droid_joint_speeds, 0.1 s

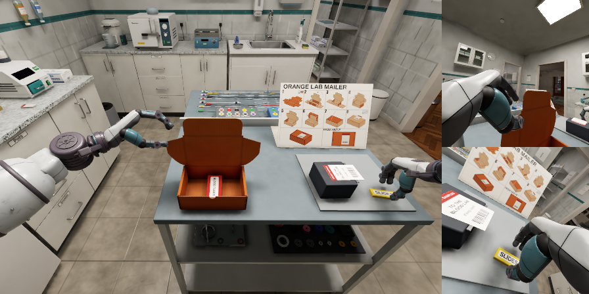R joints 31 75 -16 102 51 -52 35, 675 -597 904, 5 -3 -100, 98 -20 6, 52, tips 21 22 153, 30 94 155, 6 94 154. L joints 57 58 -38 103 141 -23 -37, 742 182 1086, 18 -86 -47, -75 19 -63, 40, tips 21 -28 153, 30 -88 154, 6 -88 155. Torso joints 481. Base. Head 0 38. Camera 202 0 1456, 79 0 -62, 0 -100 0

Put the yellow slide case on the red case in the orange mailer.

[-0.02, -0.05, -0.04, -0.04, 0.00, 0.09, -0.10, 0.56, 0.000, 0.000, 0.000, 0.000, 0.000, 0.000, 0.000, 0.000, 0.000, 0.00, 0.00, 0.00, 0.00, 0.00, 0.00, 0.00, 0.67, 0.000, 0.000, 0.000, 0.000, 0.000, 0.000, 0.000, 0.000, 0.000, 0.000, 0.000, 0.000, 0.00, 0.00, 0.00]
